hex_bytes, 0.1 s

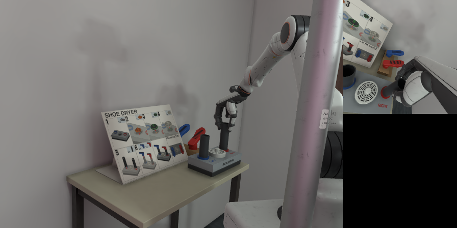R 284 298 1301, 3 100 1, -54 0 84, 33, tips 21 38 177, 34 91 178, 8 92 178, -14 61 80, -31 59 72. Camera 481, 1 19 98, 100 -6 0

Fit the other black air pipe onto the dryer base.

8007FF81B800800800DE4800800800800800800800800800800800800800800800
